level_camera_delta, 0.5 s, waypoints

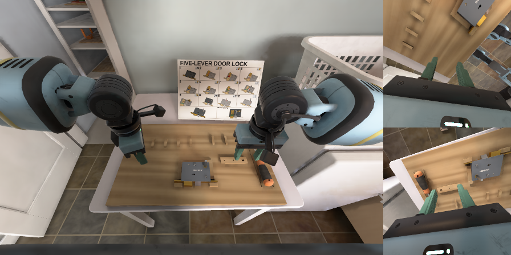R 169 368 215, -1 100 0, -100 -1 1, 50. L -154 368 224, 0 100 0, 34 0 -94, 46. Base. Head 0 48. Camera 1277, 0 74 67, 100 0 0

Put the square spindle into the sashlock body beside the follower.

R507499499500500499500 L500500500 B500500500 E500500
